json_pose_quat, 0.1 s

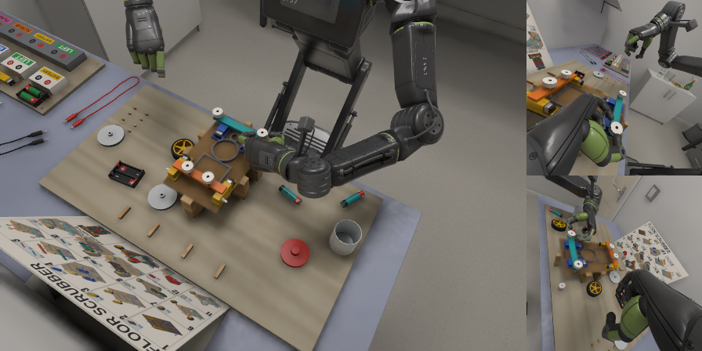R 451 -208 1045, 0 -1 -100, 71 70 -1, 23, tips 17 20 107, 16 73 107, 6 43 74, -10 40 66, -22 39 60. L 435 63 957, -75 -42 -50, -50 87 2, 17, tips 18 -25 107, 17 -68 109, 7 -45 63, -10 -43 56, -22 -42 51. Base. Camera 912 334 1639, -47 -26 -85, -51 86 2
{"right": {"position": [0.451, -0.208, 1.045], "rotation": [0.000, 0.384, 0.923, -0.004], "gripper": 0.023, "thumb": [0.017, 0.020, 0.107], "index": [0.016, 0.073, 0.107], "middle": [0.006, 0.043, 0.074], "ring": [-0.010, 0.040, 0.066], "little": [-0.022, 0.039, 0.060]}, "left": {"position": [0.435, 0.063, 0.957], "rotation": [0.484, 0.227, -0.836, 0.121], "gripper": 0.017, "thumb": [0.018, -0.025, 0.107], "index": [0.017, -0.068, 0.109], "middle": [0.007, -0.045, 0.063], "ring": [-0.010, -0.043, 0.056], "little": [-0.022, -0.042, 0.051]}, "base": [0.000, 0.000, 0.000]}

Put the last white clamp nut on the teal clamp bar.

{"right": {"little": [-0.021, 0.039, 0.059]}, "left": {"position": [0.448, 0.070, 0.965], "rotation": [0.484, 0.227, -0.836, 0.122], "gripper": 0.024, "thumb": [0.017, -0.021, 0.107], "index": [0.016, -0.073, 0.108], "middle": [0.007, -0.045, 0.069], "ring": [-0.010, -0.041, 0.060], "little": [-0.021, -0.039, 0.055]}}
